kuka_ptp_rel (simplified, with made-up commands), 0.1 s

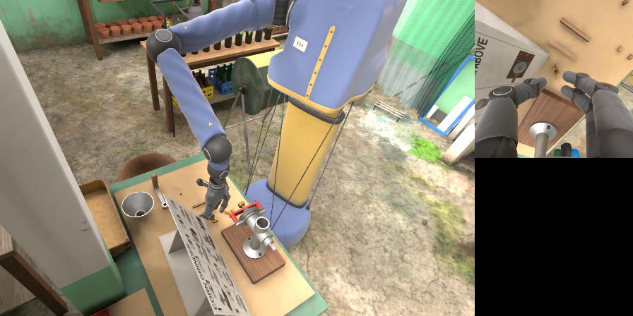R joints 86 14 -110 90 -69 -5 -23, 742 42 954, 0 0 -100, -99 -16 0, 27, tips 0 -25 176, 15 25 178, -15 25 178. Torso joints 916. Base. Camera 1257 466 1964, -57 -39 -72, -64 76 9

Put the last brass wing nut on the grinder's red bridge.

PTP_REL {A1 -0.57, A2 -0.13, A3 -0.60, A4 -0.59, A5 0.78, A6 -0.25, A7 -2.32}
GRIP(20.5)
SET_index({index_x 0.0, index_y -1.0, index_z 0.3})
SET_middle({middle_x 0.0, middle_y -0.9, middle_z 0.3})
